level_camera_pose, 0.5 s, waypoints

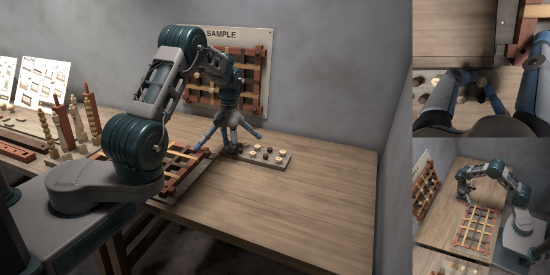R 67 570 963, 0 100 0, -29 0 96, 23, tips 0 -21 158, 124 0 138, 0 21 158, -124 0 138. Base. Camera 1410, -1 48 87, 100 3 0
R517643491500600500471500596023t500500500i500500500m500500500r500500500 B500500500

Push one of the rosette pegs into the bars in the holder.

R517643491500600500471500596004t500525485i489500508m500462474r511500508
